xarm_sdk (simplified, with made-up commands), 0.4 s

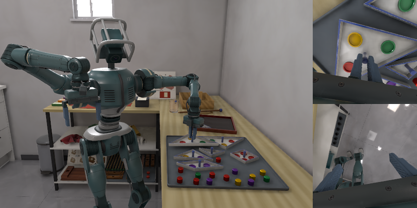R 383 -291 291, 0 0 -100, 0 -100 0, 110. L 369 332 60, 0 0 -100, 98 20 0, 13. Base. Camera 1216 -552 583, -78 57 -26, 59 81 1
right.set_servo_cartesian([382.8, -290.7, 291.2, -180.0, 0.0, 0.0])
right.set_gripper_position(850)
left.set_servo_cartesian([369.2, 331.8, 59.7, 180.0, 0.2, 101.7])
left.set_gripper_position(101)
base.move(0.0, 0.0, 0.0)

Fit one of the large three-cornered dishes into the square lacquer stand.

right.set_servo_cartesian([382.5, -290.9, 291.4, -180.0, 0.0, 0.0])
left.set_servo_cartesian([343.6, 379.7, 111.1, 179.9, 0.3, 88.0])
left.set_gripper_position(0)
base.move(0.0, -0.1, 0.0)
